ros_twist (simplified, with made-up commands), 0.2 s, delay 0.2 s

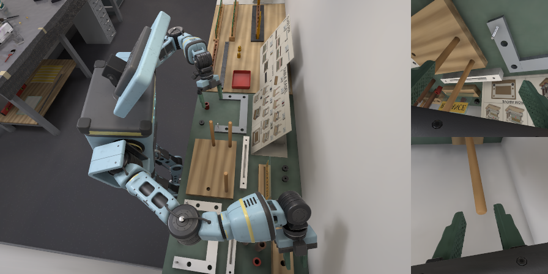R 578 -603 282, 4 -64 -77, 100 5 0, 38. L 381 148 215, 11 -49 -87, 78 58 -23, 110. Base. Camera 372 -605 1084, -4 52 -85, 99 -7 -9

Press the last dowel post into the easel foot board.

right_twist: {linear: {x: 0.006, y: -0.063, z: -0.077}, angular: {x: 0.00, y: 0.00, z: 0.00}}
right_gripper: {position: 0.038}
left_twist: {linear: {x: 0.000, y: 0.000, z: 0.000}, angular: {x: 0.00, y: 0.00, z: 0.00}}
left_gripper: {position: 0.110}
cmd_vel: {linear: {x: 0.000, y: 0.000}, angular: {z: 0.00}}
